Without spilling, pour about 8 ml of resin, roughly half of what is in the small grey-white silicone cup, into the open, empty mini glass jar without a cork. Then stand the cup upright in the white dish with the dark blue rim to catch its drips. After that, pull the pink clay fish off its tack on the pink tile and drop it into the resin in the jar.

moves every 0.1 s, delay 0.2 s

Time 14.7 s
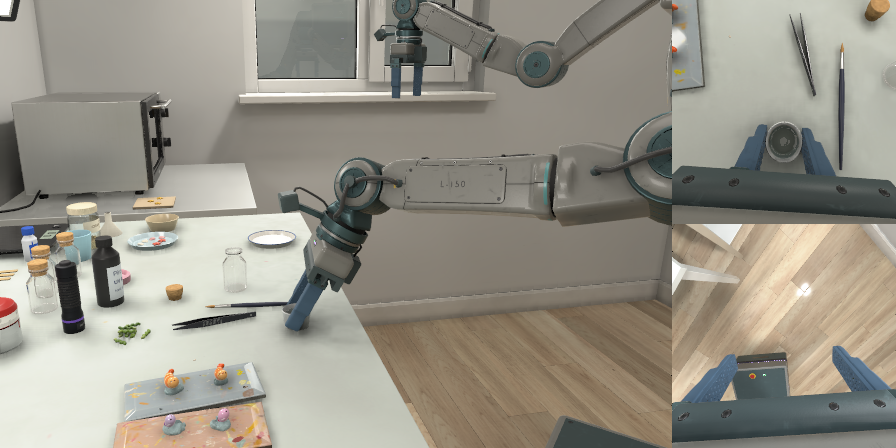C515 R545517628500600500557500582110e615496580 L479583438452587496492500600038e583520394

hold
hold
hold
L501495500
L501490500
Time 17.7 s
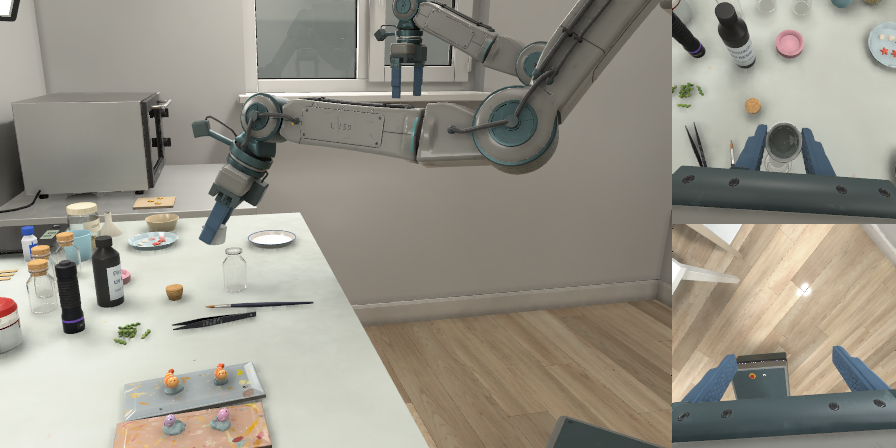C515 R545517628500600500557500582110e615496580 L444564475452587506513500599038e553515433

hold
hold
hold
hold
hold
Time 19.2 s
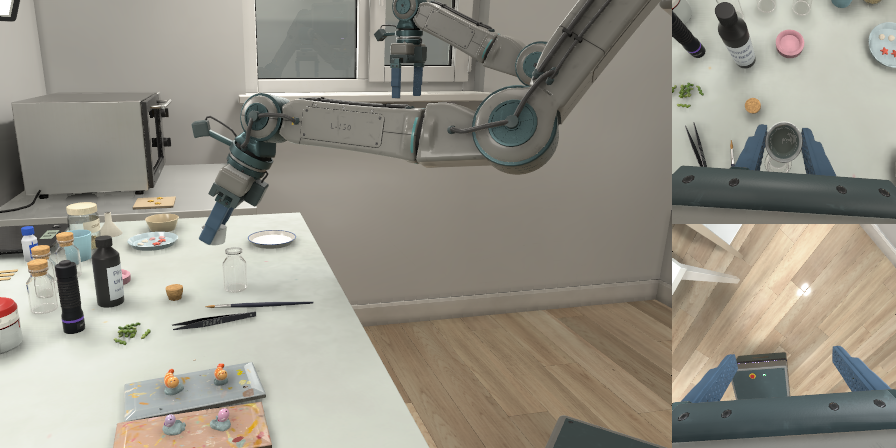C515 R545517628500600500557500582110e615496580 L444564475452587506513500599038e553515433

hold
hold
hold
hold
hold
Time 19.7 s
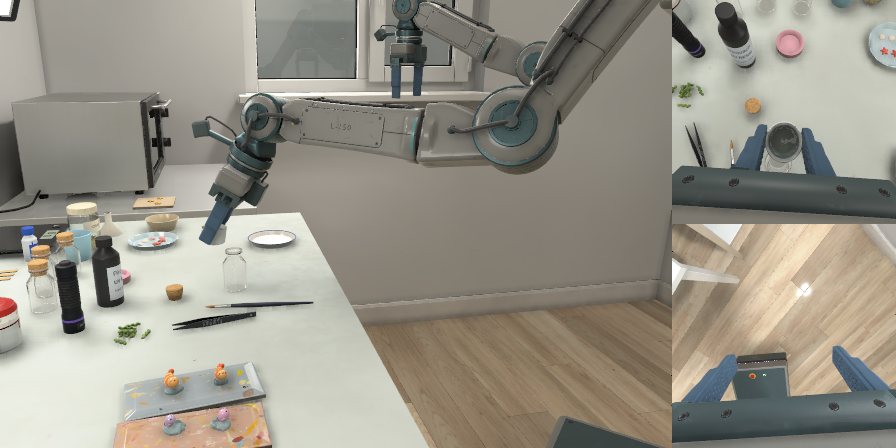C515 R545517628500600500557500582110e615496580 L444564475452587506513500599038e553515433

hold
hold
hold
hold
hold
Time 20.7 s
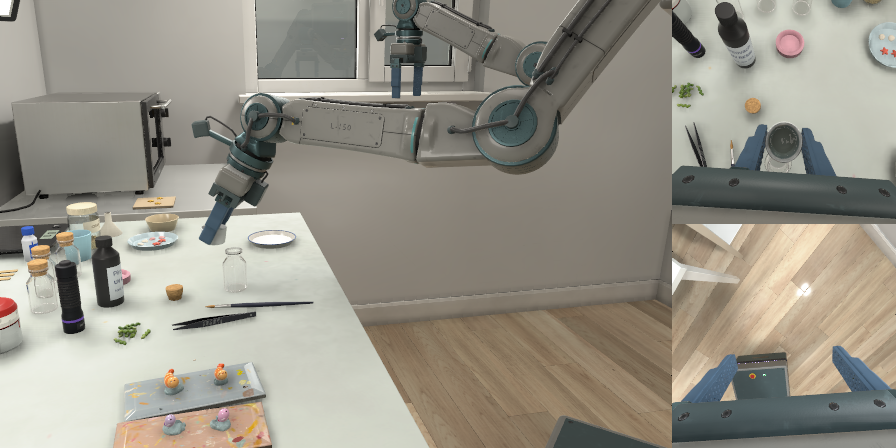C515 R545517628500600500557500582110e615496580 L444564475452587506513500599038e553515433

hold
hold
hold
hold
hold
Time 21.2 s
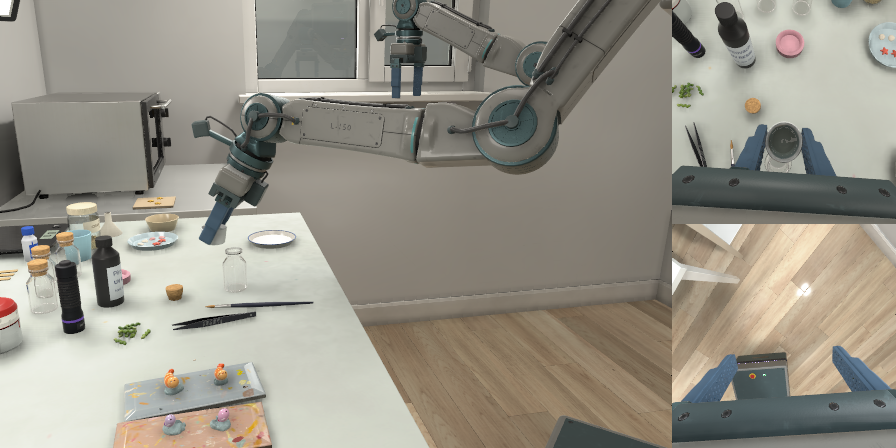C515 R545517628500600500557500582110e615496580 L444564475452587506513500599038e553515433

hold
hold
hold
hold
hold
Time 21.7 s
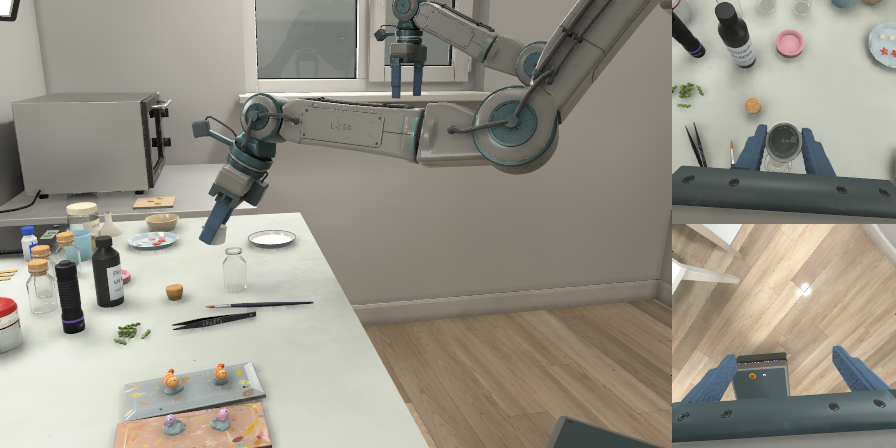C515 R545517628500600500557500582110e615496580 L444564475452587506513500599038e553515433

hold
hold
hold
hold
L503499499
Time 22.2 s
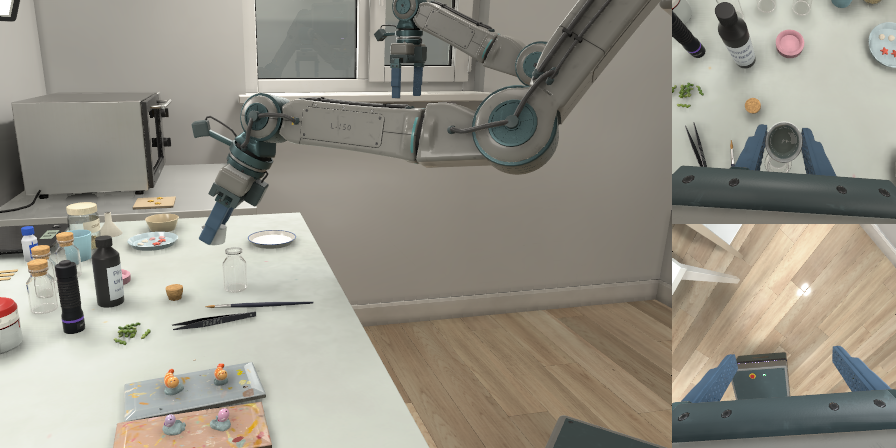C515 R545517628500600500557500582110e615496580 L444564475452587506513500599038e553515433

L505499498501500502500
L508499497501500505500
L510499496501500508500
L510498497501500512500
L508498497502500515500
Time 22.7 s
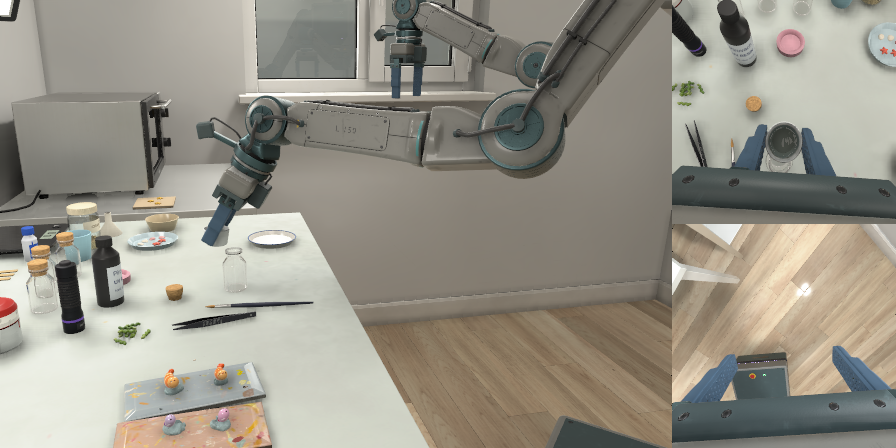C515 R545517628500600500557500582110e615496580 L446564474449586506513500599038e555516431

L505497498502500518500
R501499500 L503496499502500519500
L501495500502500517500
L501495501502501516500
L500496501502500514500
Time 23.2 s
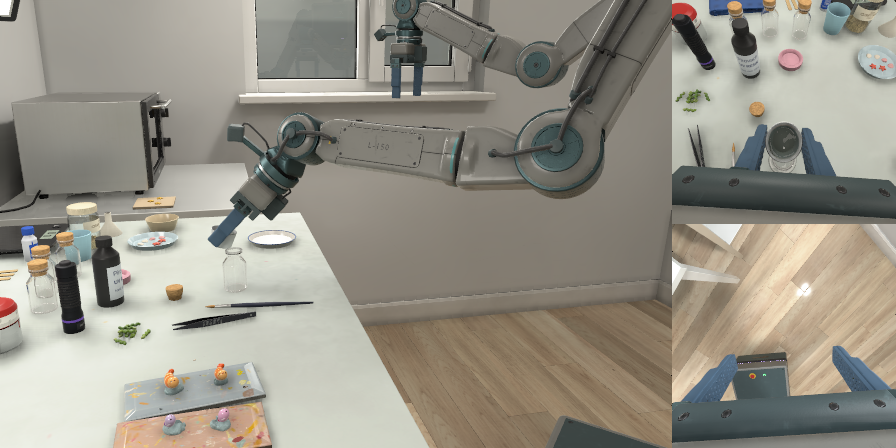C515 R545517628500600500557500582110e615496580 L448563473431572509513500599038e565522426

L501496500502500514500
L501496500502500514500
L501496500501500514500
L501496500501500514500
L500496500501500514500
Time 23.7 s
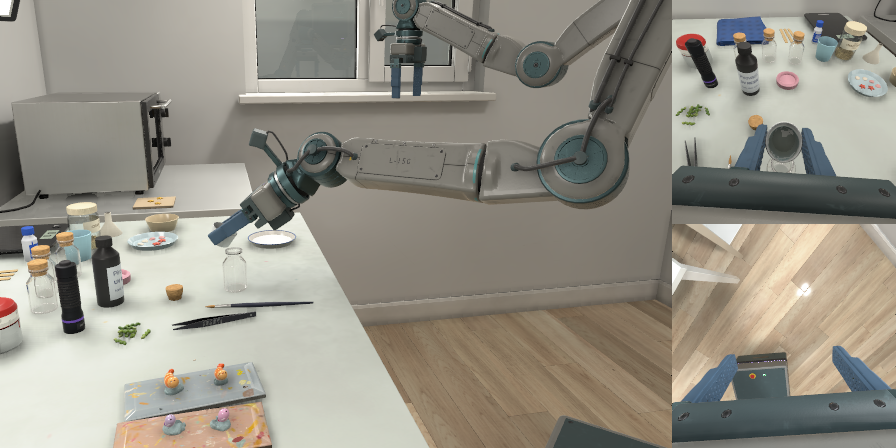C515 R545517628500600500557500582110e615496580 L448562473418556511513500599038e572524423

L501497499502500513500
L502497499502500513500
L502497500501500511500
L502497501501500508500
L501497501500500505500
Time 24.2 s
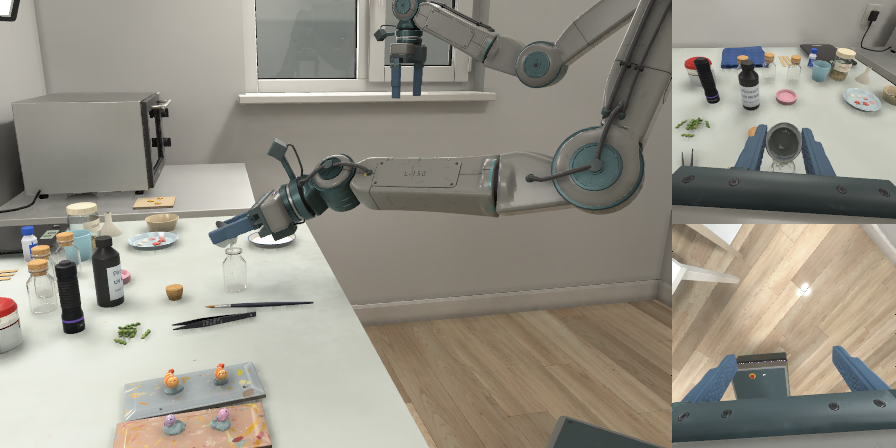C515 R545517628500600500557500582110e615496580 L448562473408537512513500599038e577527423

L501498500500500504500
hold
L501499499500500502500
L501498499
L502498499501500501500
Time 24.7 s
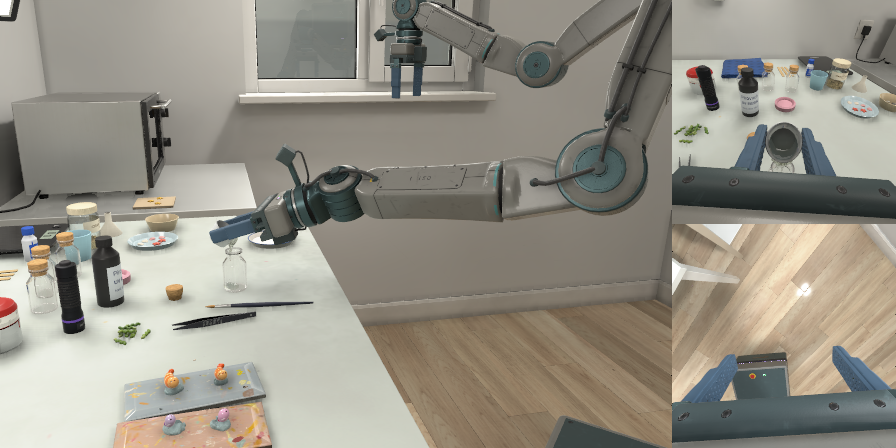C515 R545517628500600500557500582110e615496580 L448561473406532513513500599038e578527424

hold
L501498500
L500498500499499496500
L500499500499499491500
L500499500498500485500
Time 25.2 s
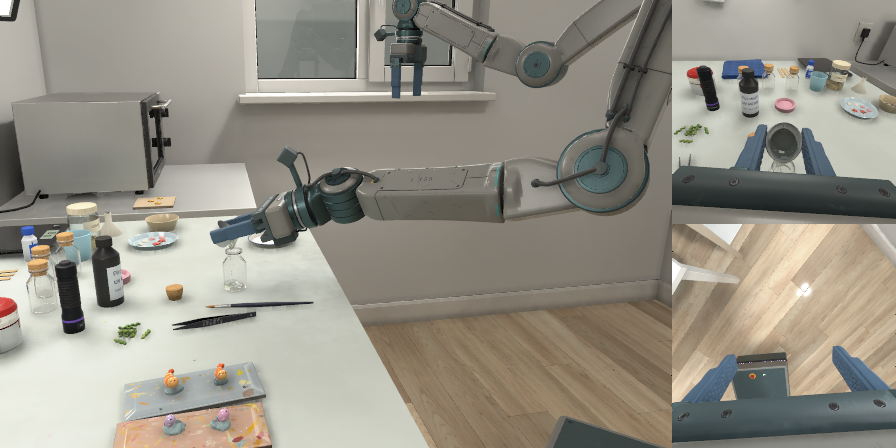C515 R545517628500600500557500582110e615496580 L448561473406531513513500599038e578527423

L501500500498501482500
L501500501498501480500
L502500501498501480500
L502501501498500480500
L502500501498500480500
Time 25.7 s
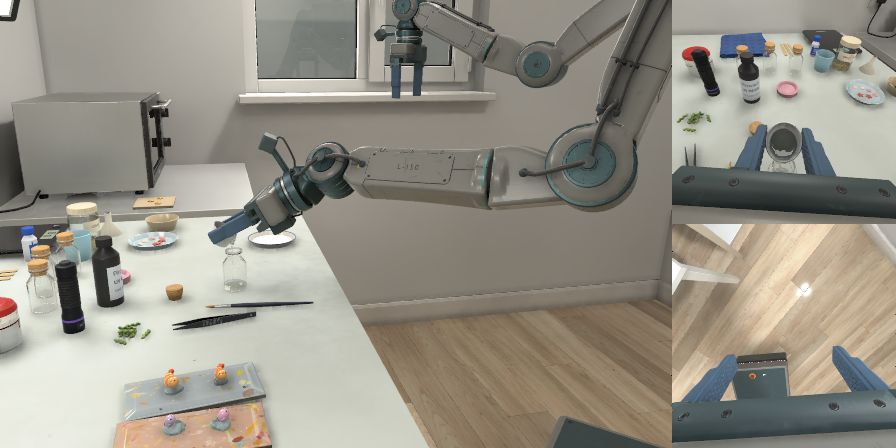C515 R545517628500600500557500582110e615496580 L448562473417554511513500599038e573525423

L502501500498500480500
L503501500497501479500
L503502500497501479500
L503501500498500480500
L503501500498500483500
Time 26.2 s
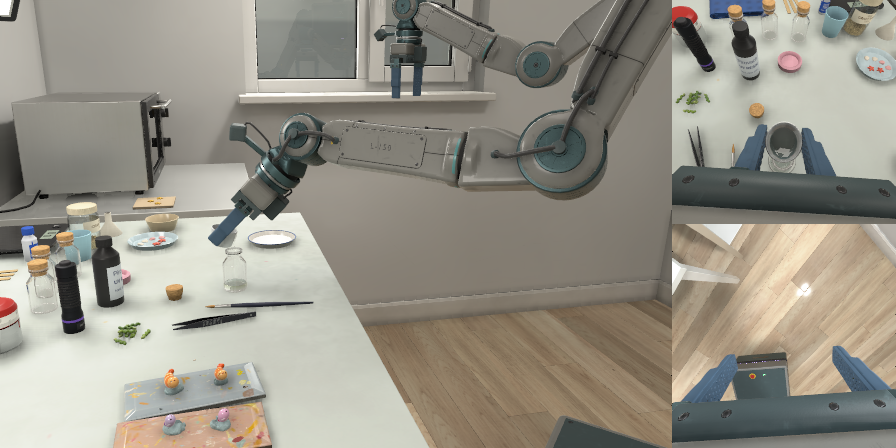C515 R545517628500600500557500582110e615496580 L448563473437577508513500599038e563521426

L503500500499500486500
L503499500499500491500
hold
hold
hold
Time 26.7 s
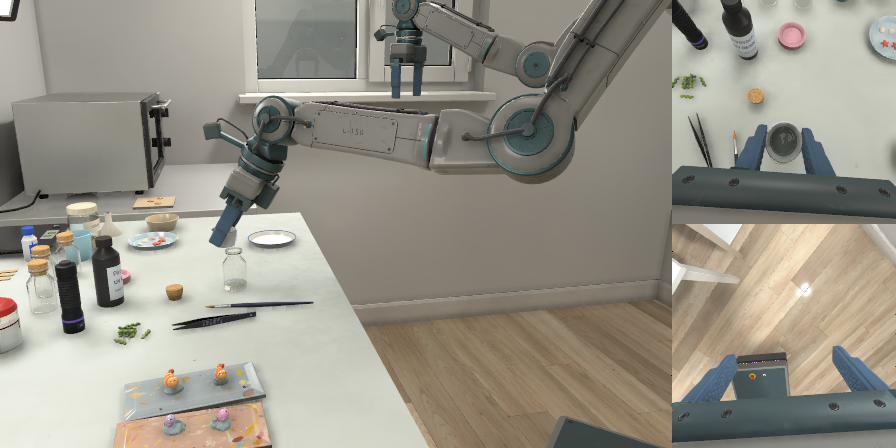C515 R545517628500600500557500582110e615496580 L449564473452587507513500599038e557517429

hold
hold
hold
hold
hold
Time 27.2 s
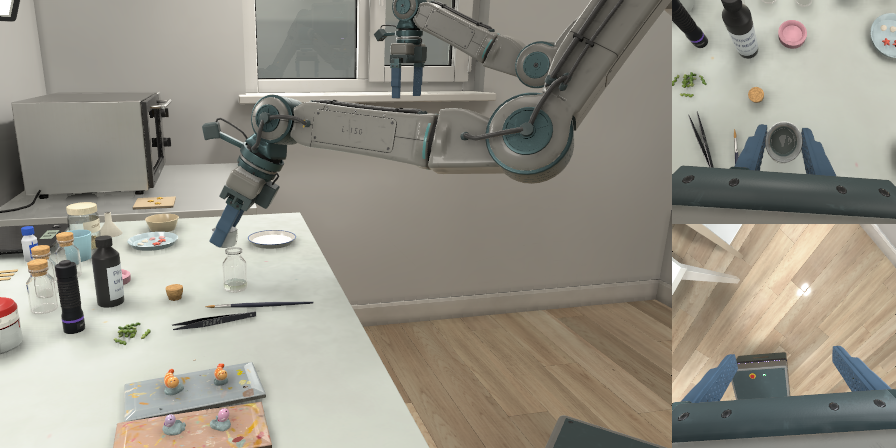C515 R545517628500600500557500582110e615496580 L449564473452588506513500599038e557517429

hold
hold
hold
hold
hold
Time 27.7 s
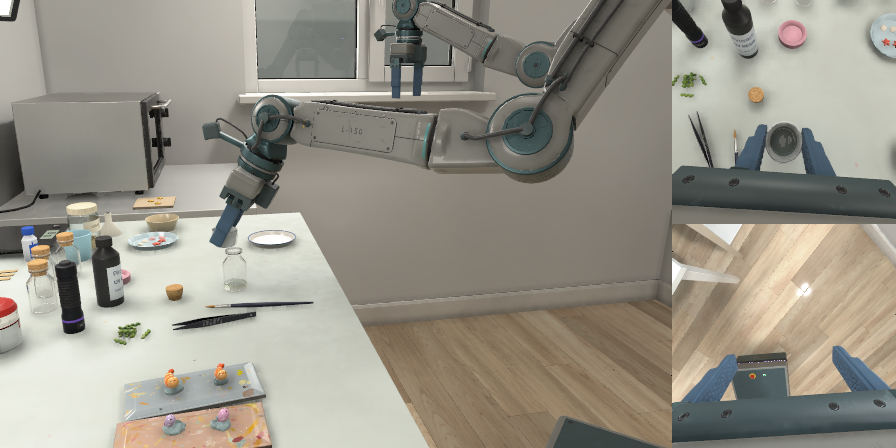C515 R545517628500600500557500582110e615496580 L449564473452588506513500599038e557517429

hold
hold
hold
hold
hold
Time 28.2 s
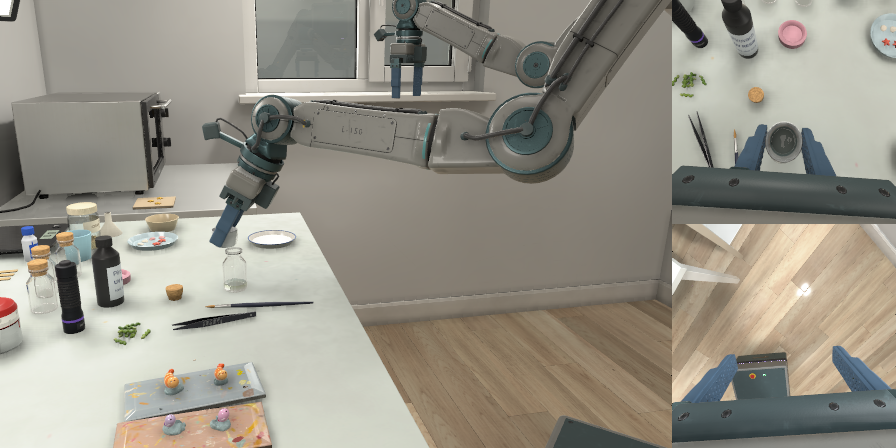C515 R545517628500600500557500582110e615496580 L449564473452588506513500599038e557517429

hold
hold
hold
hold
hold
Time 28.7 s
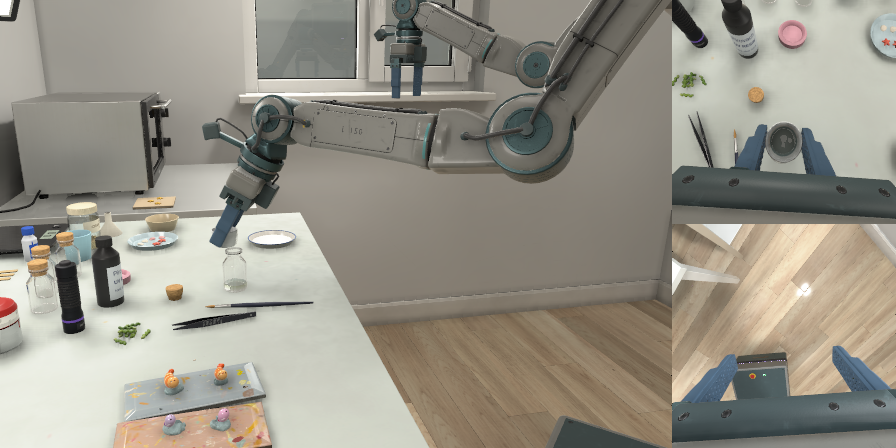C515 R545517628500600500557500582110e615496580 L449564473452588506513500599038e557517429

hold
hold
hold
hold
hold
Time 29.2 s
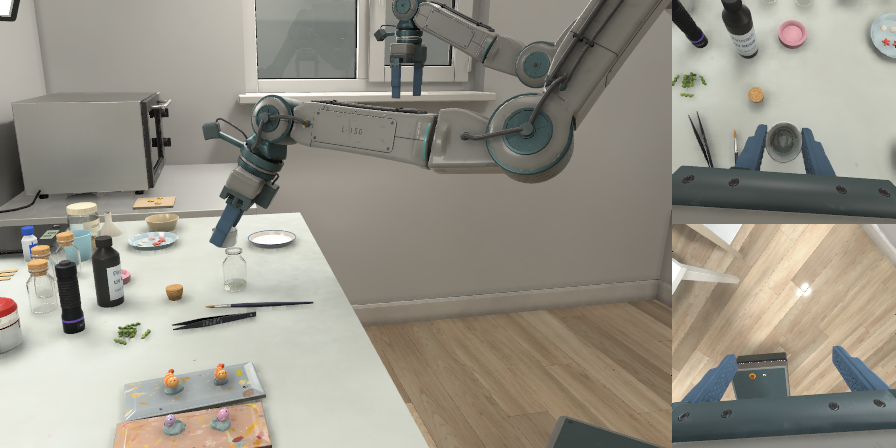C515 R545517628500600500557500582110e615496580 L449564473452588506513500599038e557517429

hold
hold
hold
hold
L502496504
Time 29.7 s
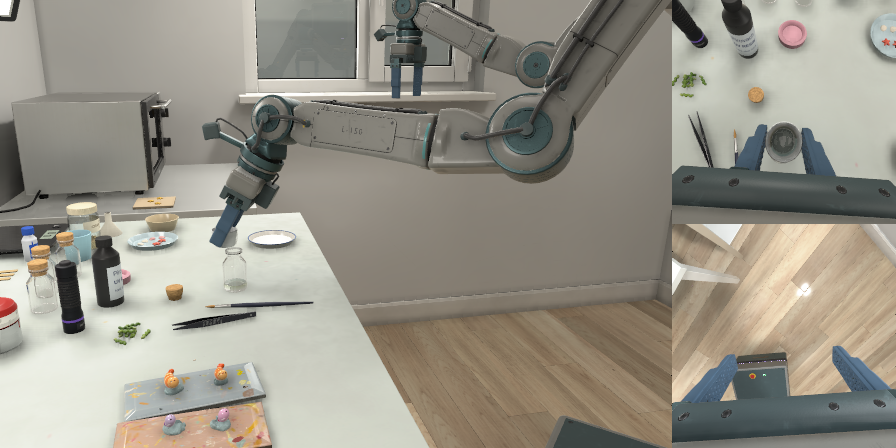C515 R545517628500600500557500582110e615496580 L449564473452588506513500599038e557517429

L503495509
L505492518
L506489527500501500500
L508485538500503500500
L510483547500504500500
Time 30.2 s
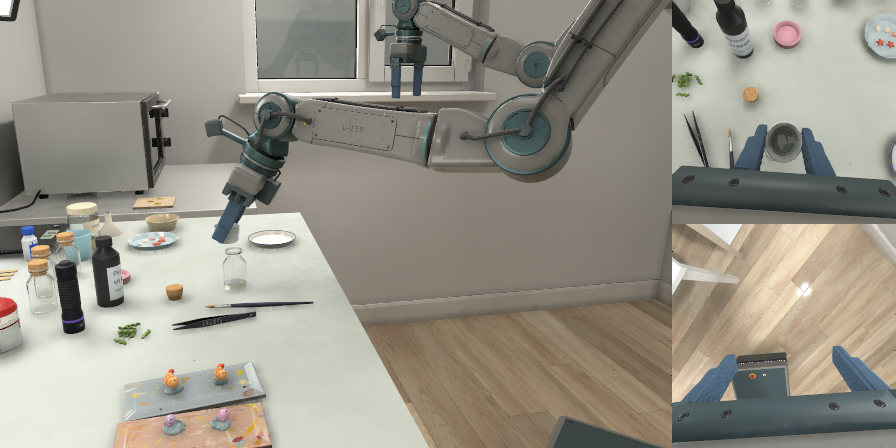C515 R545517628500600500557500582110e615496580 L450563476452588506513500599038e557517431

L512483555500506500500
L513485560500507500500
L514493564500508500500
L514503564500508500500
L514514563500508500500
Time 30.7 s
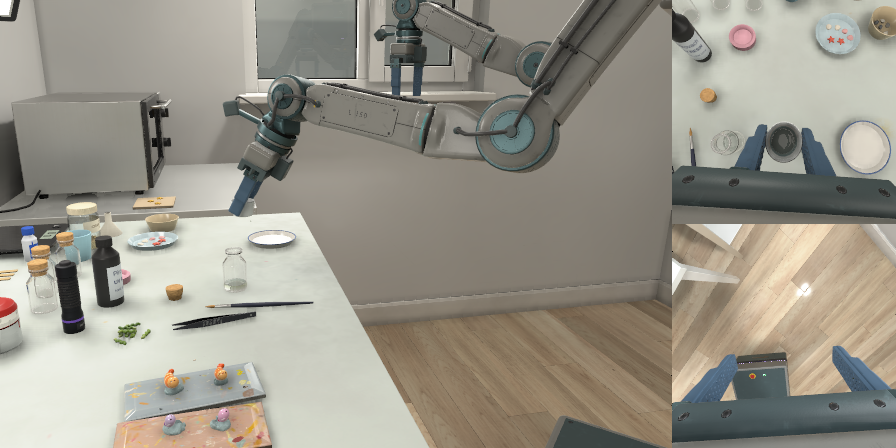C515 R545517628500600500557500582110e615496580 L455557500453588511522500598038e559518449

L513522561500507501500
L512527556500506501500
L511528549
L510526540500503500500
L508523531
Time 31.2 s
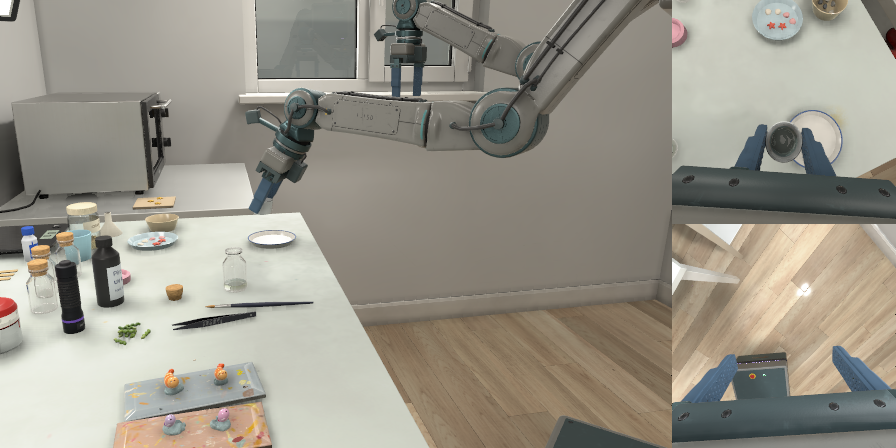C515 R545517628500600500557500582110e615496580 L460565523454588514530500595038e561515464

L506517522
L504511515
L503505507
hold
hold
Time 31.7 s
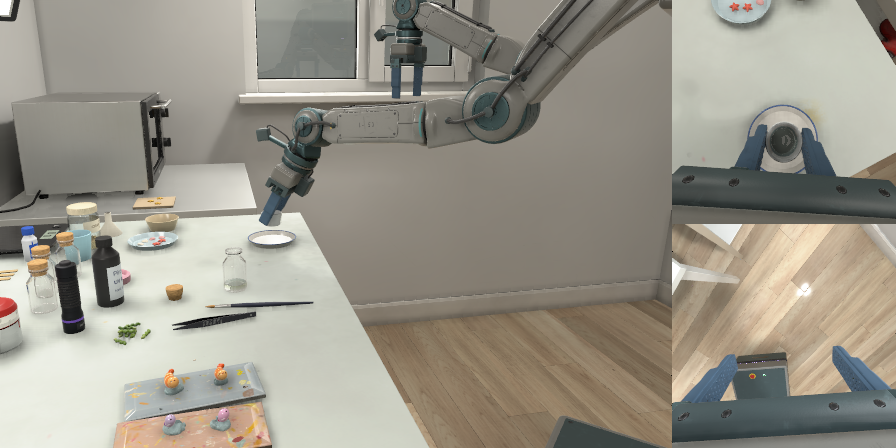C515 R545517628500600500557500582110e615496580 L462574535454588515532500595038e561511475

hold
hold
hold
hold
L500499499
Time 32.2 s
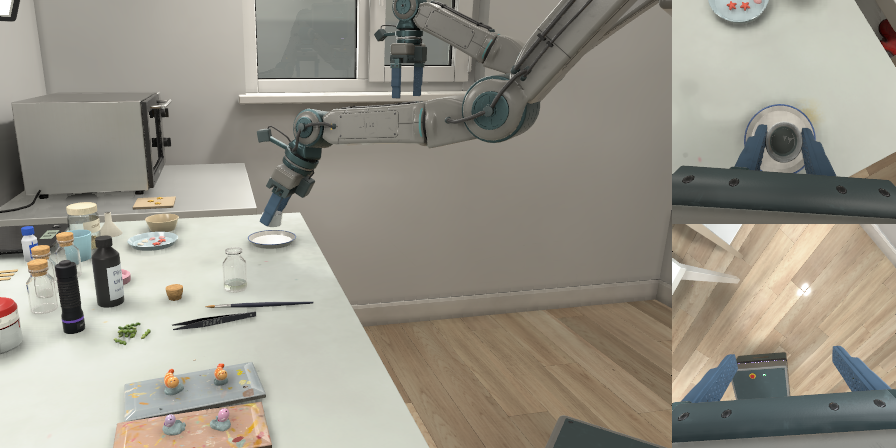C515 R545517628500600500557500582110e615496580 L462574535454588515532500595038e561511475

hold
hold
L501499499
hold
hold
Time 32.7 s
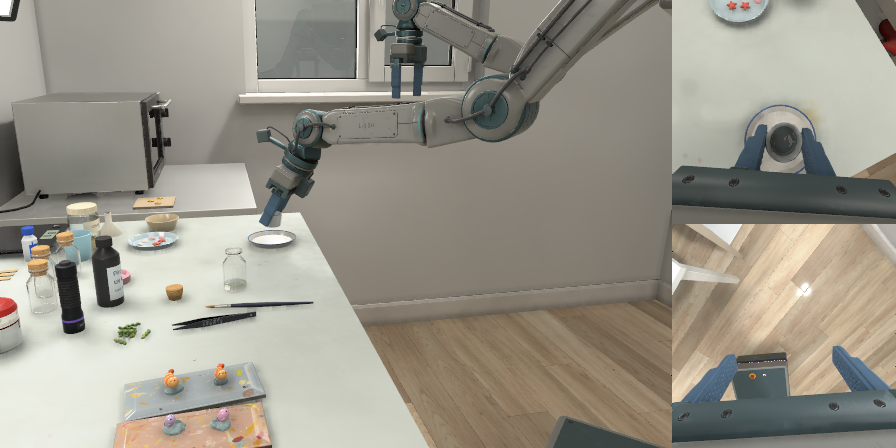C515 R545517628500600500557500582110e615496580 L462575535454588515532500595038e561511475

L501498499
hold
hold
hold
hold
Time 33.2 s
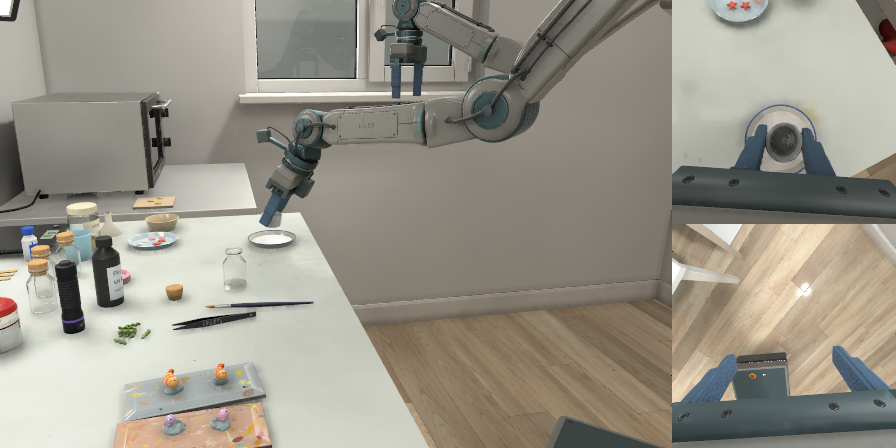C515 R545517628500600500557500582110e615496580 L462575535454588515532500595038e561511475

hold
hold
hold
hold
hold
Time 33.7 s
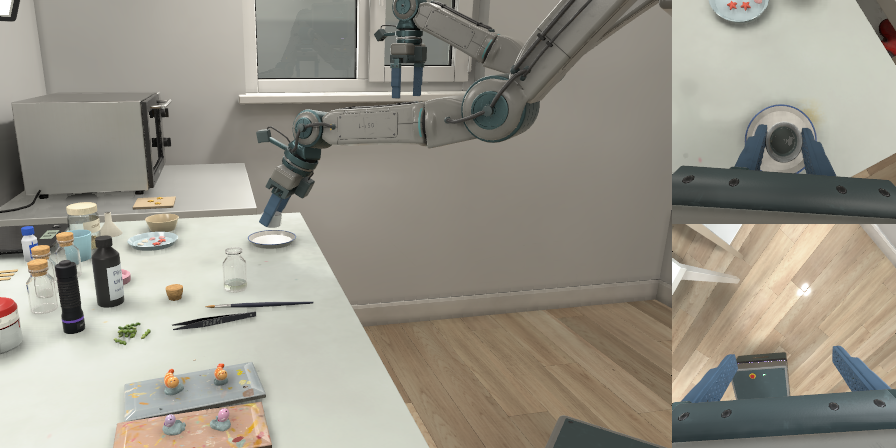C515 R545517628500600500557500582110e615496580 L462575535454588515532500595038e561511475

hold
hold
hold
L501503499
L501507498
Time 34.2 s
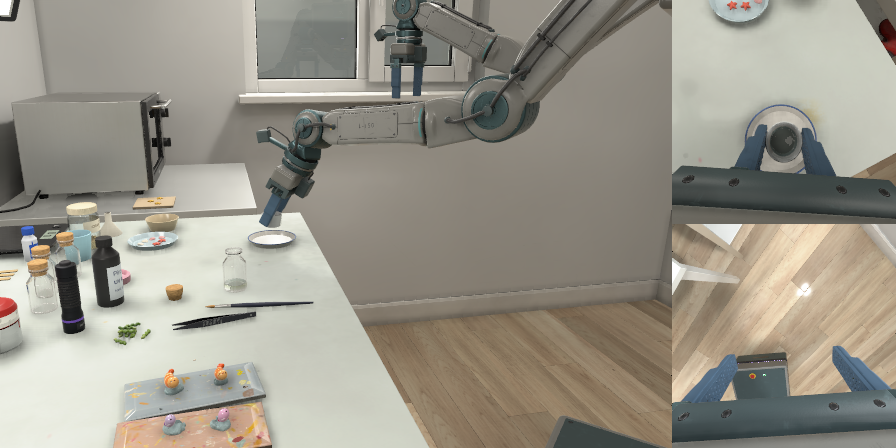C515 R545517628500600500557500582110e615496580 L462575535454588515532500595038e561511475

L501513498
L500515498
L501516498
L501513498501501500517
L501507498
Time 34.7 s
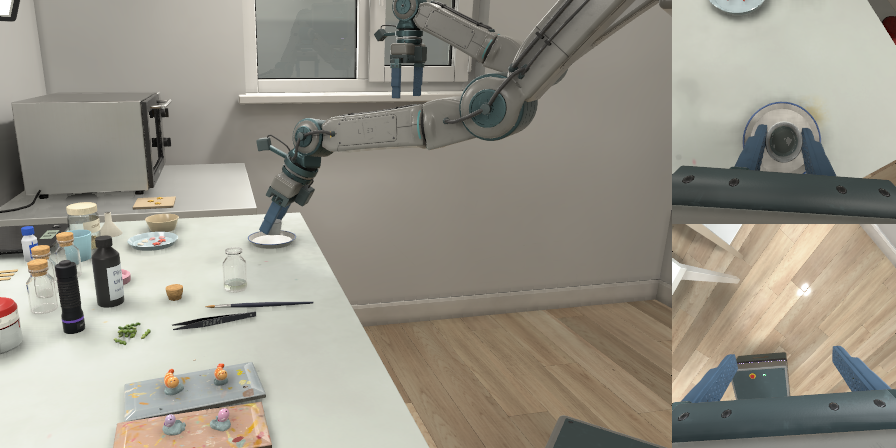C515 R545517628500600500557500582110e615496580 L462579535454588515532500595038e560510475

hold
hold
hold
hold
hold
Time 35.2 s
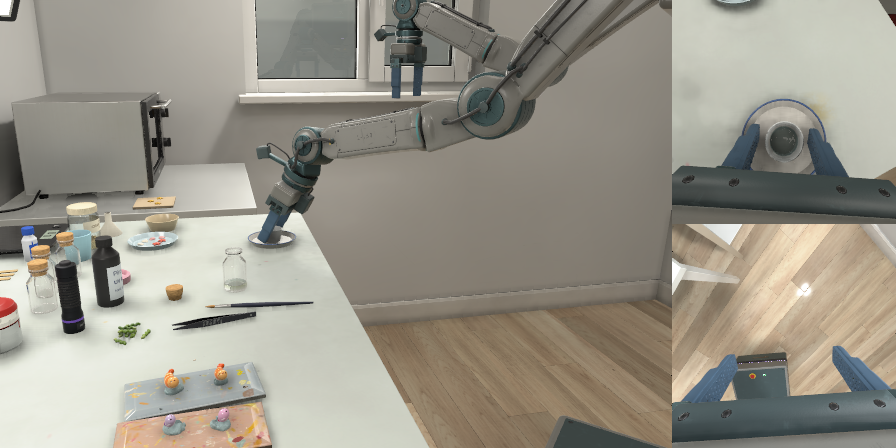C515 R545517628500600500557500582110e615496580 L462582534455588517533499594055e559510475

hold
hold
hold
L501493499
L501487499
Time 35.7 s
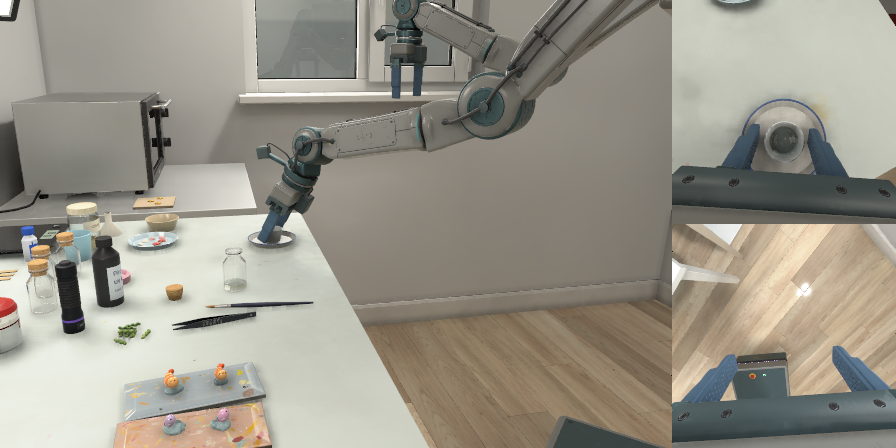C515 R545517628500600500557500582110e615496580 L462582534455588516533499594055e559510475

L501476498
L502467493
L502461479
L502459463500499500497
L502465447500497500500
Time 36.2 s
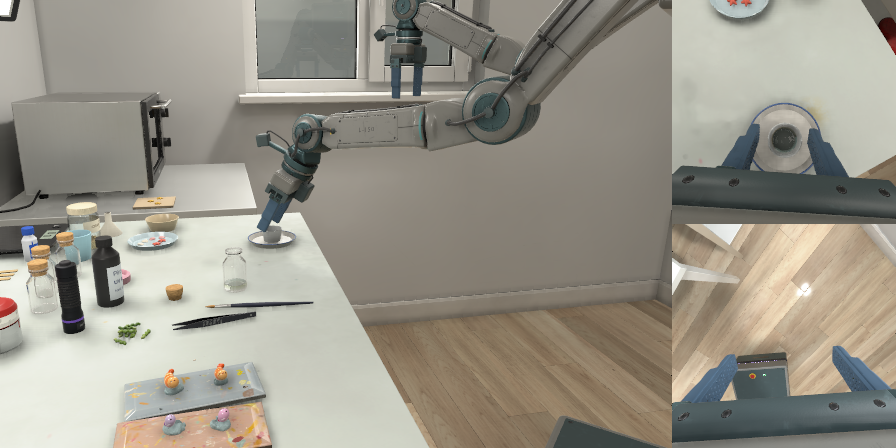C515 R545517628500600500557500582110e615496580 L462575533454588516533499594055e561512473

L503471438500494500500
L503480432499491500500
L502485430499489500497
L502489429500488500500
L502490428500487501497
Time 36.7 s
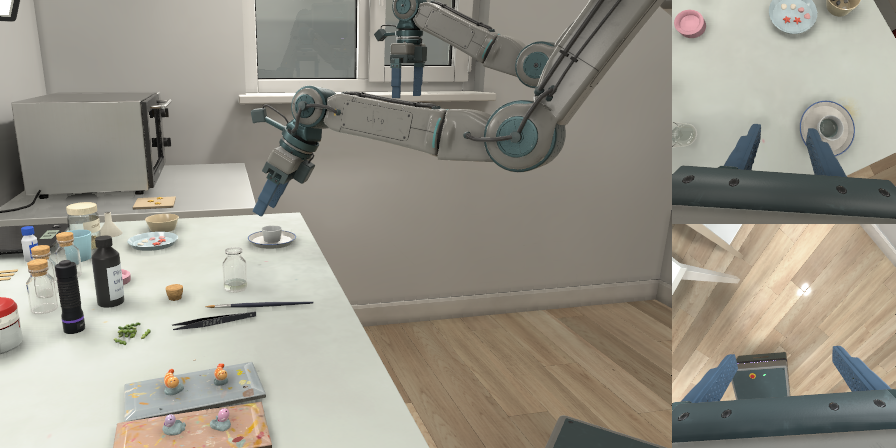C515 R545517628500600500557500582110e615496580 L463562511453587513526500597049e565520457

L503490428500487501500
L503490428499487500497
L503490429499488500500
L503492429500488500497
L503493429500488500500
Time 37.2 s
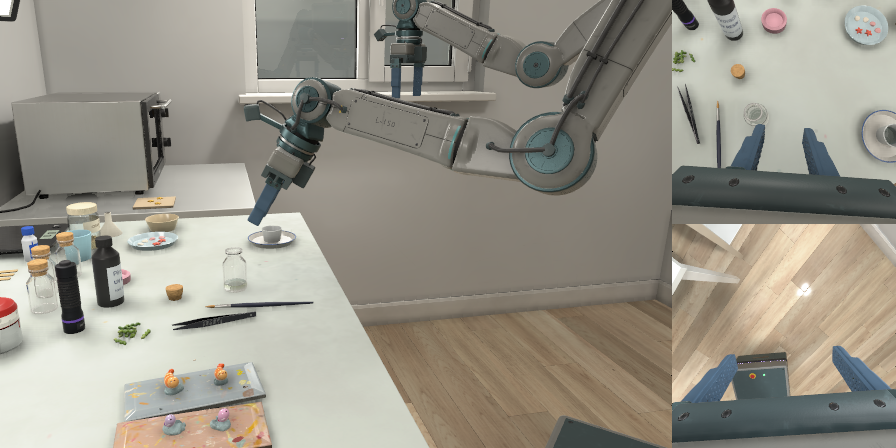C515 R545517628500600500557500582110e615496580 L463558480451587504508500600043e566523434

L503494429500488500497
L504495429499487500500
L504497429499487500497
L504498429499487501500
L503499428500488501497
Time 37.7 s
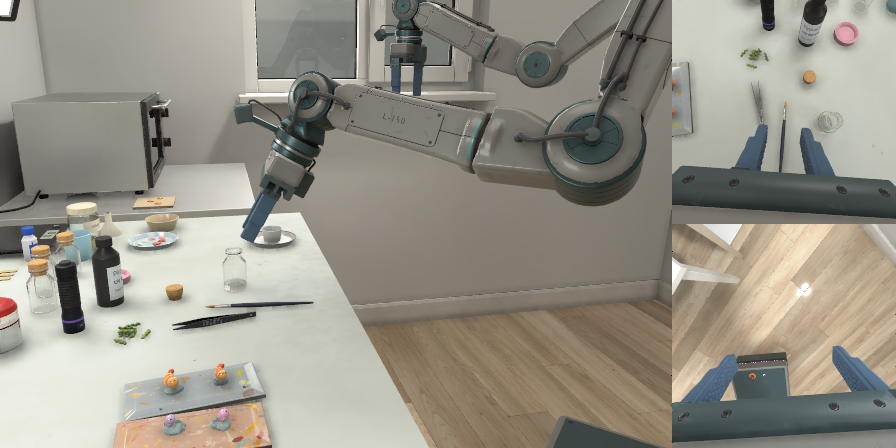C515 R545517628500600500557500582110e615496580 L463556447451587494488500599034e566516402

L504500429500488501500
L504500429500488500497
L504501429500487500500
L504502429499487500500
L504504429499488500500
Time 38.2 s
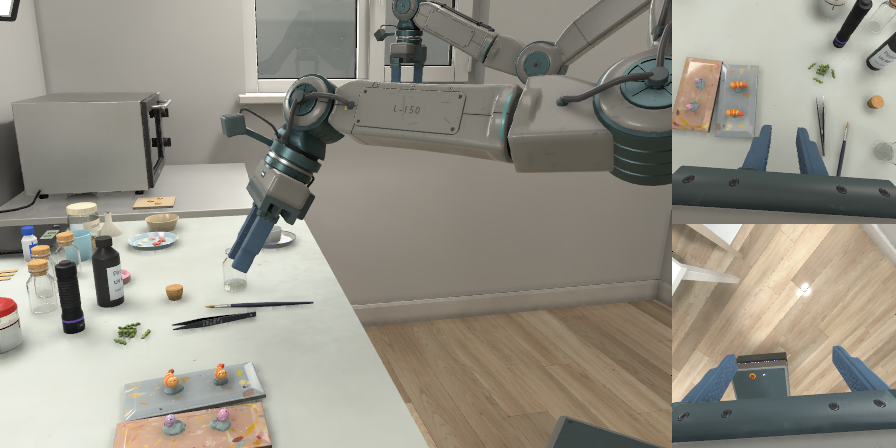C515 R545517628500600500557500582110e615496580 L463556420452587486472500596028e567506382

L504507431499489500500
L504516435500491500500
L504525442500493500500
L503531454500495500500
L502531466
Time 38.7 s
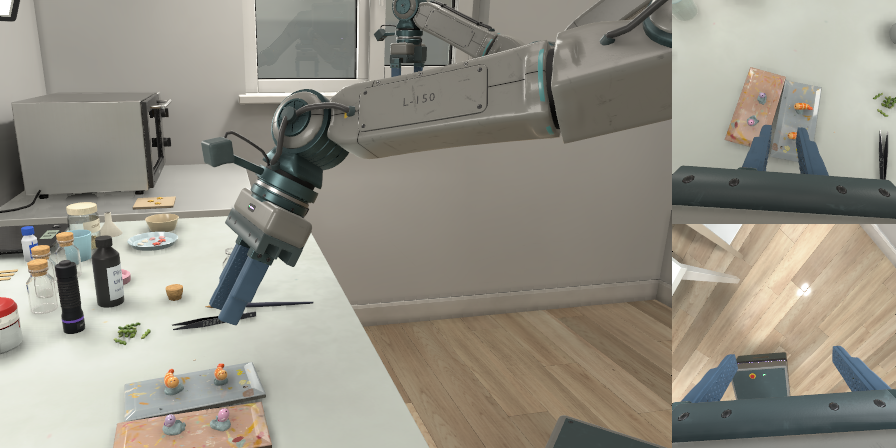C515 R545517628500600500557500582110e615496580 L464562388455587478456500590028e568489364

L502525479
L502517487
L502508494
L502502497
hold
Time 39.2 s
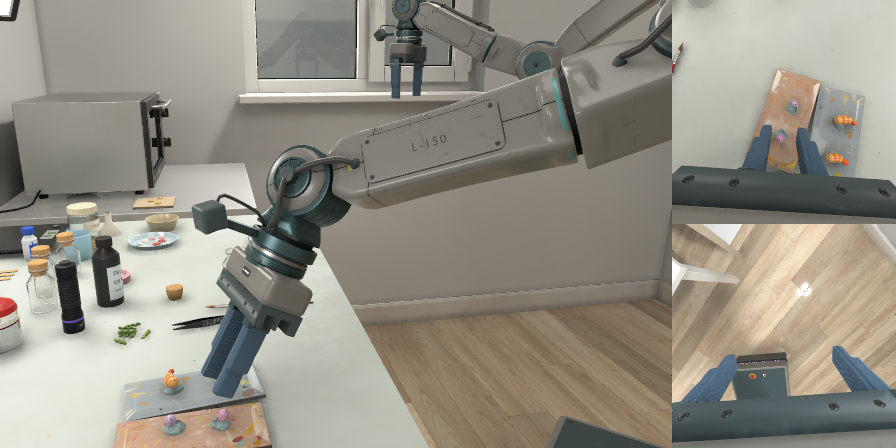C515 R545517628500600500557500582110e615496580 L464573378456587477454500589028e570493366

hold
hold
hold
hold
L501498501
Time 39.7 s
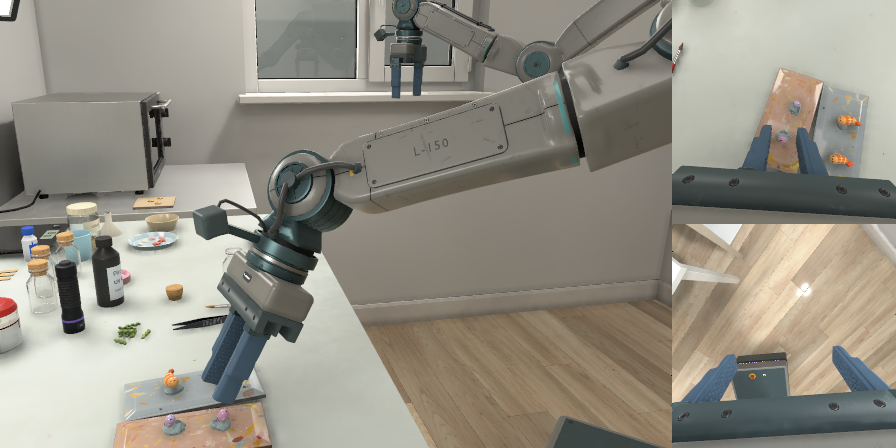C515 R545517628500600500557500582110e615496580 L464573378456587477454500589028e570493366

L501497502
hold
hold
hold
L501502499
